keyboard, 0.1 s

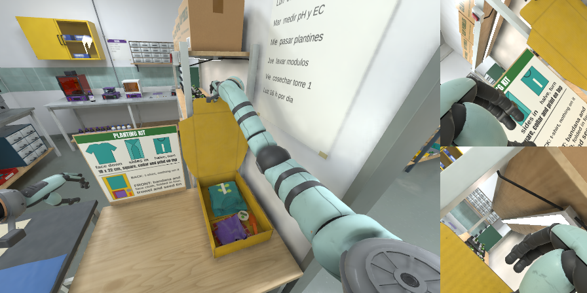R -30 166 740, -21 73 65, -22 -69 69, 36, tips 13 15 104, 18 64 105, 3 64 105. L -391 335 296, 10 87 49, -17 50 -85, 25, tips 13 -21 104, 18 -58 105, 4 -58 105. Base. Head -27 30. Camera 1534, 1 52 86, 100 -1 0

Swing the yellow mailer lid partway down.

R> f3 x1
